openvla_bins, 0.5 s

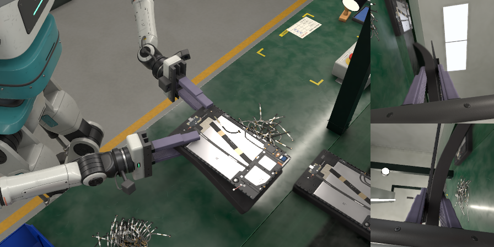R 21 44 1093, 93 -25 27, -4 65 76, 26. L 57 -40 1165, 62 61 -49, 4 -65 -76, 26. Camera 1783, -1 -66 -75

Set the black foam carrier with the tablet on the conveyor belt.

176 144 80 133 119 137 45 177 144 80 132 121 137 50
